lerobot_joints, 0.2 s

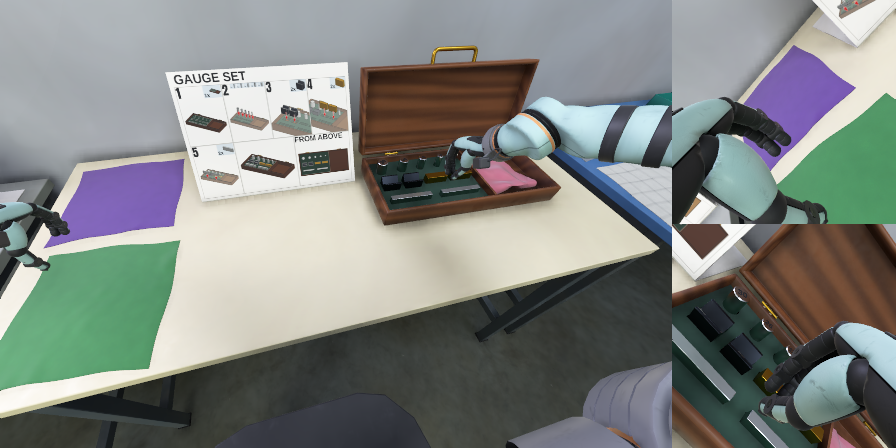R joints 97 97 -104 107 -116 38 -149, 531 -404 137, 7 0 -100, 100 5 7, 4, tips 13 31 105, 18 47 105, 4 48 105. L joints 89 99 -88 121 83 -56 70, 485 351 153, 0 0 -100, -100 0 0, 56, tips 13 -5 104, 18 -73 105, 4 -74 105. Torso joints 238. Base. Head -14 43. Camera 140 -20 518, 61 -18 -77, -25 -97 3
{"right_j1.pos": 97.2, "right_j2.pos": 96.6, "right_j3.pos": -104.5, "right_j4.pos": 106.6, "right_j5.pos": -115.5, "right_j6.pos": 37.6, "right_j7.pos": -148.8, "right_grip.pos": 5, "right_thumb_x.pos": 12.8, "right_thumb_y.pos": 30.9, "right_thumb_z.pos": 104.7, "right_index_x.pos": 17.6, "right_index_y.pos": 47.3, "right_index_z.pos": 104.9, "right_middle_x.pos": 3.6, "right_middle_y.pos": 47.7, "right_middle_z.pos": 105.4, "left_j1.pos": 89.0, "left_j2.pos": 99.0, "left_j3.pos": -88.2, "left_j4.pos": 121.0, "left_j5.pos": 82.9, "left_j6.pos": -56.2, "left_j7.pos": 70.0, "left_grip.pos": 69, "left_thumb_x.pos": 12.8, "left_thumb_y.pos": -5.3, "left_thumb_z.pos": 104.1, "left_index_x.pos": 17.8, "left_index_y.pos": -73.4, "left_index_z.pos": 105.1, "left_middle_x.pos": 3.5, "left_middle_y.pos": -73.6, "left_middle_z.pos": 105.3, "t1.pos": 237.9, "forward.pos": 0.0, "left.pos": 0.0, "turn_left.pos": 0.0, "pan.pos": -14.3, "tilt.pos": 43.0}

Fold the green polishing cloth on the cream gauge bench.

{"right_j1.pos": 97.1, "right_j2.pos": 96.7, "right_j3.pos": -104.5, "right_j4.pos": 106.5, "right_j5.pos": -115.2, "right_j6.pos": 37.4, "right_j7.pos": -149.0, "right_grip.pos": 5, "right_thumb_x.pos": 13.0, "right_thumb_y.pos": 30.9, "right_thumb_z.pos": 104.0, "right_index_x.pos": 17.5, "right_index_y.pos": 47.5, "right_index_z.pos": 104.9, "right_middle_x.pos": 3.7, "right_middle_y.pos": 47.5, "right_middle_z.pos": 105.9, "left_j1.pos": 89.1, "left_j2.pos": 98.9, "left_j3.pos": -88.2, "left_j4.pos": 121.2, "left_j5.pos": 82.9, "left_j6.pos": -56.5, "left_j7.pos": 70.3, "left_grip.pos": 69, "left_thumb_x.pos": 12.9, "left_thumb_y.pos": -5.2, "left_thumb_z.pos": 104.1, "left_index_x.pos": 17.8, "left_index_y.pos": -73.6, "left_index_z.pos": 105.1, "left_middle_x.pos": 3.6, "left_middle_y.pos": -73.8, "left_middle_z.pos": 105.3, "t1.pos": 237.9, "forward.pos": 0.3, "left.pos": 55.4, "turn_left.pos": 0.0, "pan.pos": -14.2, "tilt.pos": 43.1}
